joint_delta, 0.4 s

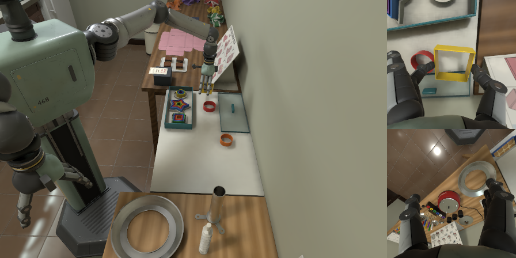R joints 145 38 -126 122 -70 36 76, 439 -205 356, 0 0 -100, 0 100 0, 126, tips 0 -75 145, 23 74 147, 0 74 147, -23 74 147. L joints 66 103 -92 72 -67 15 -3, 226 764 95, 2 -3 -100, -43 90 -4, 71, tips 0 48 145, 23 -97 134, 0 -40 147, -23 -97 134. Torso joints 771. Base. Camera 860 -241 896, -41 58 -70, 79 61 5

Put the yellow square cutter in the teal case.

R501499501498499502499500 L513554503676502448445485t500497500i500499499m500504500r500504503 T498 B500500500
